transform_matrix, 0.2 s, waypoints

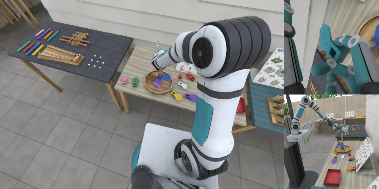R 668 199 1040, 82 -6 -57, -42 62 -66, 85, tips 0 -107 139, 23 -8 148, -12 -17 93, -15 19 148, -97 -32 140. Camera 5 203 1649, 47 11 -88, 23 -97 0
matrix: -0.396 -0.420 0.816 0.668 -0.780 0.623 -0.059 0.199 -0.484 -0.660 -0.574 1.040; gripper: 0.085; thumb: 0.000 -0.107 0.139; index: 0.023 -0.008 0.148; middle: -0.012 -0.017 0.093; ring: -0.015 0.019 0.148; little: -0.097 -0.032 0.140

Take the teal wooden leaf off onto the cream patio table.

matrix: -0.398 -0.420 0.816 0.680 -0.780 0.622 -0.060 0.232 -0.483 -0.660 -0.575 1.059; gripper: 0.070; thumb: 0.000 -0.106 0.139; index: 0.009 0.000 0.140; ring: -0.003 0.008 0.141
